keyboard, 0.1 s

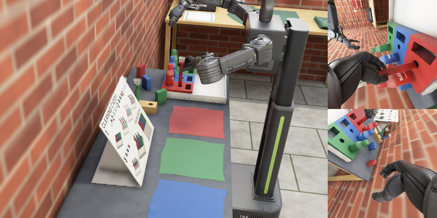R 88 724 2297, -38 91 19, -46 0 -89, 50, tips 12 8 104, 20 70 106, 6 71 105, -8 34 55, -18 32 50. L 133 843 1886, -80 58 14, -12 7 -99, 15, tips 11 -31 105, 19 -59 106, 3 -58 106, -10 -73 102, -23 -75 92. Base. Camera 996, 2 50 87, 100 -4 0

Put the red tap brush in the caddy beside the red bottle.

L> f2 x15
